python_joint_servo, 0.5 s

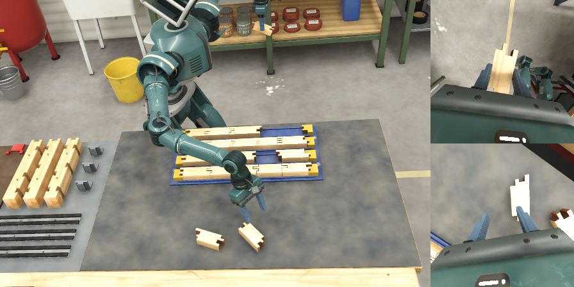R joints 85 61 -85 55 -98 69 17, 584 -564 72, 33 -12 -94, -37 -93 -1, 59. L joints 94 114 -75 131 -79 105 33, 221 448 158, 0 0 -100, 25 -97 0, 43. Torso joints 362. Base. Camera 1028 -1459 1332, -39 62 -68, 90 43 -12
right.servo_j([1.484, 1.056, -1.488, 0.958, -1.705, 1.205, 0.297])
right.gripper.move(0.059)
left.servo_j([1.637, 1.996, -1.304, 2.290, -1.371, 1.829, 0.568])
left.gripper.move(0.043)
torso.move(0.362)
base.move(0.000, 0.000, 0.000)

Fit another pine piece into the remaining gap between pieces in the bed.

right.servo_j([1.432, 1.032, -1.478, 0.800, -1.718, 1.096, 0.298])
left.gripper.move(0.034)
